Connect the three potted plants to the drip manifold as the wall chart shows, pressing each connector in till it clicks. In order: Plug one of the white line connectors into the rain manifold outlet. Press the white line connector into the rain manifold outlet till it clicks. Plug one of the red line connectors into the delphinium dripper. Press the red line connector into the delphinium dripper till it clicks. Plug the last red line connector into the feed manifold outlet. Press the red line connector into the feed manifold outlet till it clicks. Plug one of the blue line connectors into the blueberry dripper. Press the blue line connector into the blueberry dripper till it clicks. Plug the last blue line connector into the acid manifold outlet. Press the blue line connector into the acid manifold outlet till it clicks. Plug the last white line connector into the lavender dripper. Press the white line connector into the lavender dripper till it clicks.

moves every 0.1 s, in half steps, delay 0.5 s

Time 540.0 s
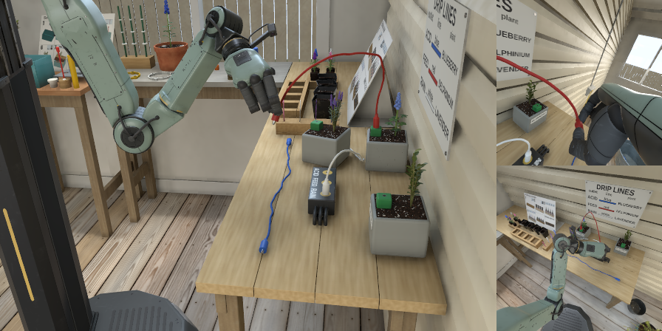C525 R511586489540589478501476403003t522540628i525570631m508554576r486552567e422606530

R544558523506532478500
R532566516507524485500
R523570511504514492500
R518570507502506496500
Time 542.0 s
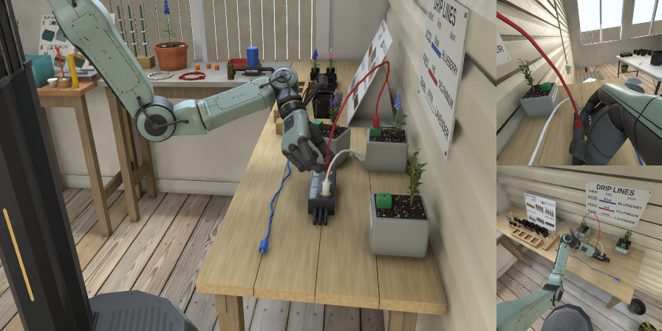C525 R539625501558573465451498413003t522540628i524570631m508554576r486552567e434601537

R501510502
R501510502
R500510500
R498512501
R498512501
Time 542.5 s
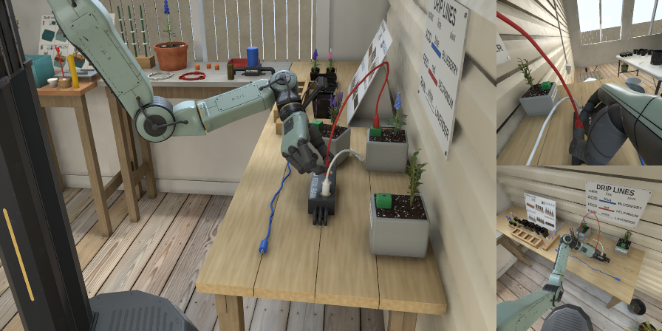C525 R539626501559573465450498413003t522540628i524570631m508554576r486552567e434601537

R500510500500506500500
R500510500500512500500i501494498
R501508502500518500500t500508496i501493497
R503508500500524500500t500509496i501492497
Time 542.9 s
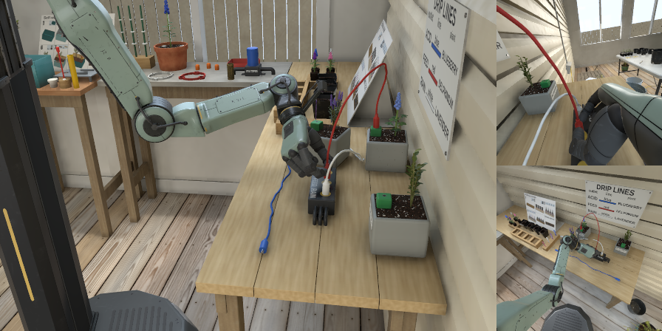C525 R539629501559572465451498413003t522540628i524570631m508554576r486552567e433601537

R503508500501526502500t501510496i502490496
R503508500501524502500t501511495i502489495
R503508500501516502500t501512494i502488494
hold
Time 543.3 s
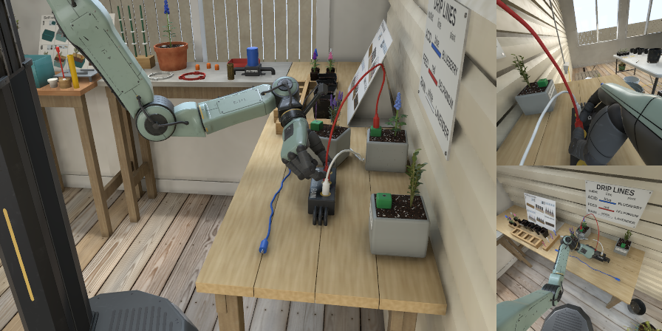C525 R539630501558572462447498415003t523540628i524570630m508554576r486552567e435601537

hold
hold
hold
hold
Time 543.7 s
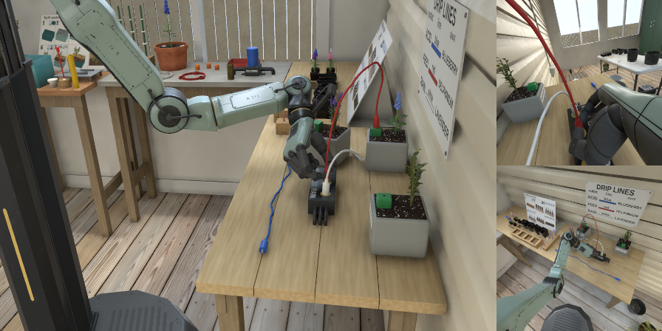C525 R538631501550572452432498426003t523540628i524570631m508554576r486552567e444596539

hold
R500502497
R500498497t500509496i502491496
Rt500503499i501497499
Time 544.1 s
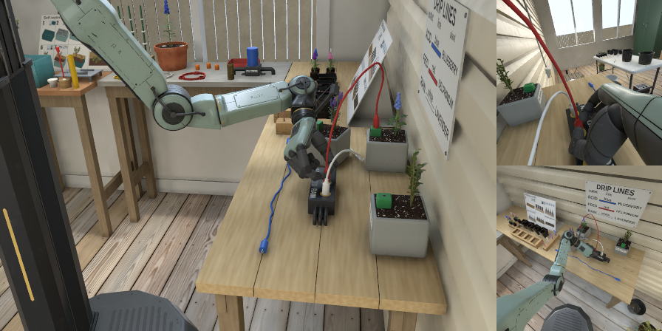C525 R539631501549572451431498428003t523541628i524570631m508554576r486552567e445595539

Rt500499500i500501500
R500498500
Rt500499500
Rt500499500i500501500
Rt500497500i499502500
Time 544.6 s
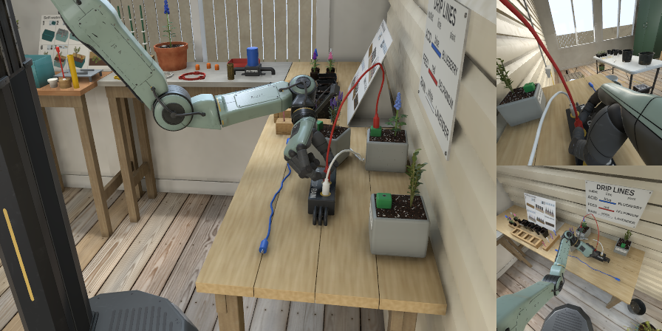C525 R539631501549573451431498428003t523541628i524570631m508554576r486552567e445595539

Ri499503499
Rt500499500
Rm500499506r500498505
Ri500501500m500498509r500498506
Rm500498509r500499506
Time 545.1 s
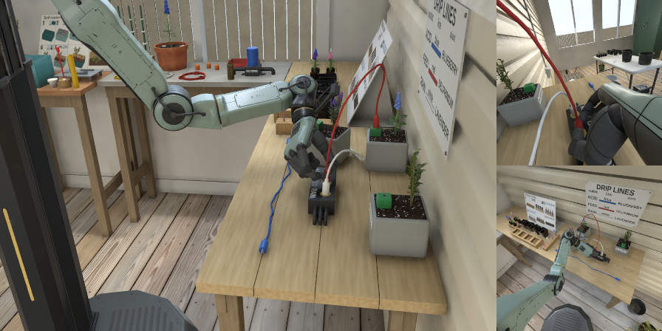C525 R539631501548573451431498428006t523539628i524572631m508554576r486552567e445595539

Rm500500507r500499507
Rm500500505r500499506
Rr500498505
Rm500500502
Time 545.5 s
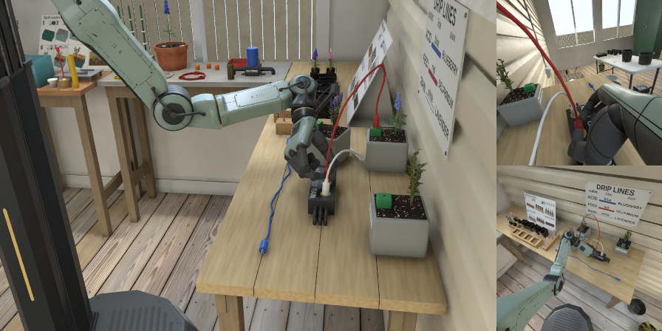C525 R539631501549573451431498428008t523537628i524575630m508554579r486551570e445595539

hold
hold
R502498496
R504496495t499501501i500498500
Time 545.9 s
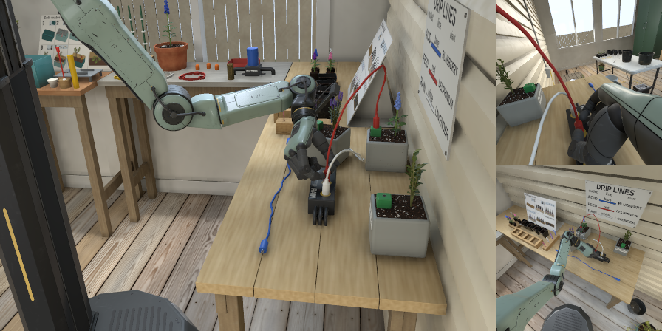C525 R539631501549573451431498428008t523537628i524575630m508552588r486549578e445595539

R502498496t499504500i500495500
Rt500504500
Ri500495500
Rt501502499i501496498
Rt501511494i502489493m500500497r500501497
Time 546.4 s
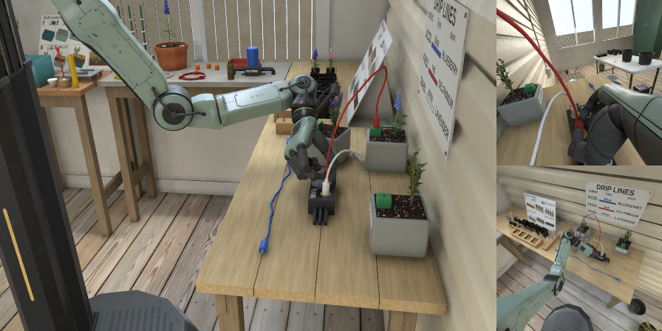C525 R539630501549573451431498428008t523537628i524575630m508552589r486548579e445595539

Rt502519489i504482488m500500496r500500496
Rt502521488i504480488
Rt503523488i505479488m500500496r500500497
Ri504479488m500500496r500500497
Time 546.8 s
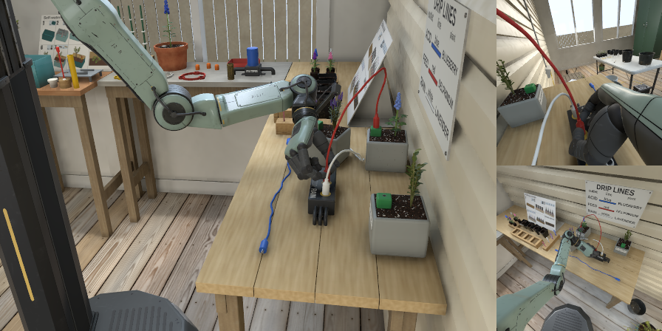C525 R539630500549573451431498428003t522540629i524571631m508552589r486548579e446595539

Rt503523487m500500496r500500497
Rm500500496r500501497
Rm500500496r500501497
hold
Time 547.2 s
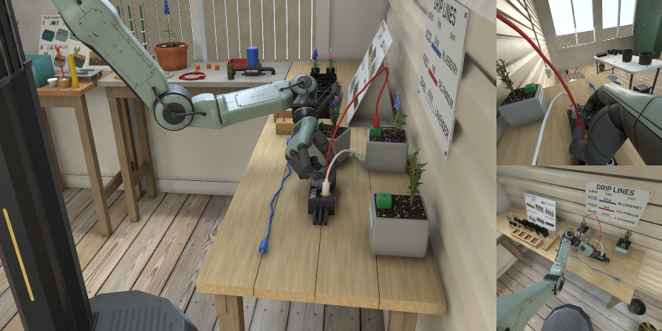C525 R539630501549573451431498428002t522540628i525570630m508553585r486548576e446595539

Rm500501497r500501497
R499504498
R499508498
R497512500498498501500m500501499r500502499
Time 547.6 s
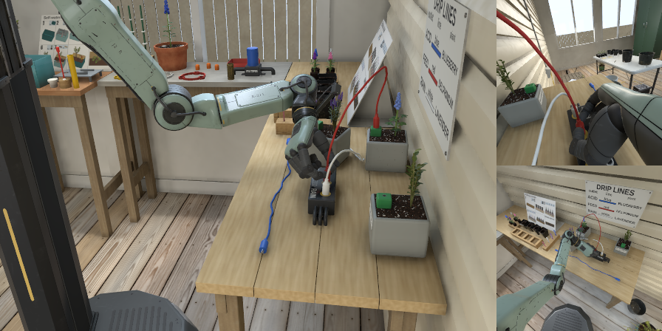C525 R539630501549573451431498428002t522540629i525570631m508553580r486549572e446595539

R497516500498496501500
R499516498500490500500
R499514498501486502500
R499514498500486503500
R499516498498484501500
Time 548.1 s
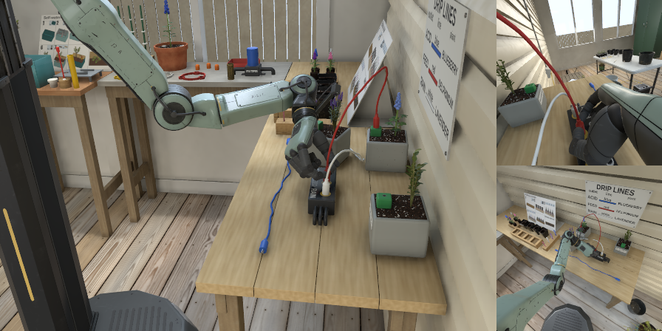C525 R539630501549572451431498428002t523541628i525570631m508554577r486550568e446595539

R499516498500484500500
R499516498501484502500
R499512498498484501500
R499512498498488501500
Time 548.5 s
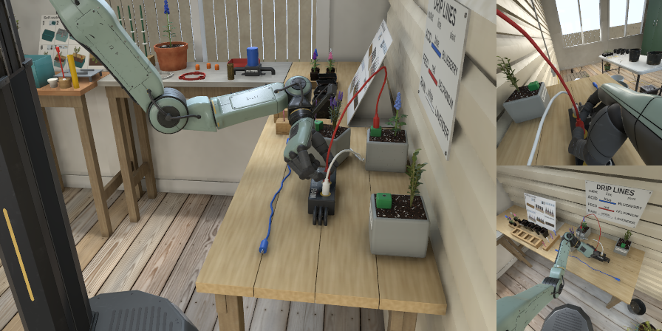C525 R539631501552572455436498423003t524541628i525570630m508555576r486552568e442597539

R499514498500492500500
hold
R500516500501496502500
hold
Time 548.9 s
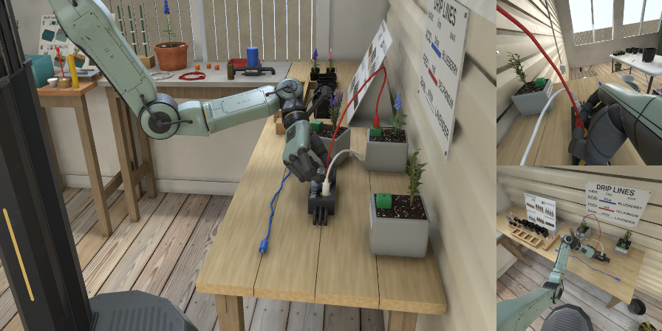C525 R539632501557572461446498416003t524540628i525570630m508555576r486552568e437600537

hold
R500510500t501521488i503481489
R500504500t500517491i502485492r500500499
R500500500t500515492i502487493
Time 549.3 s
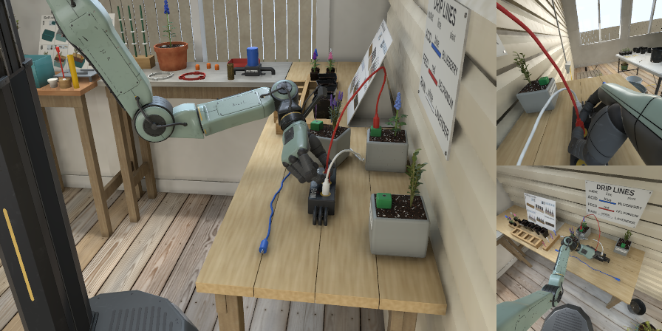C525 R539632501559572464450498413003t524540628i525570630m508555576r486552568e434601537

R500498500t500513493i502488494
R500498500t500512494i502490495
Rt500511495
Rt500510495i502491495
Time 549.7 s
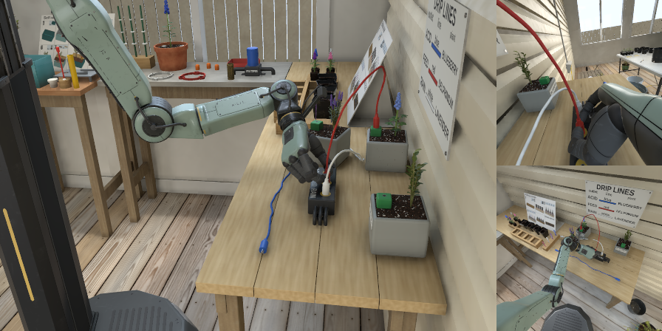C525 R539632501559572465451498413003t524540628i525570630m508555576r486552568e433602537

Ri502492496
Rt500507497i501494497
Rt500503499i500498499
Rt500499500i499500500
Ri500501500
Rt500499500
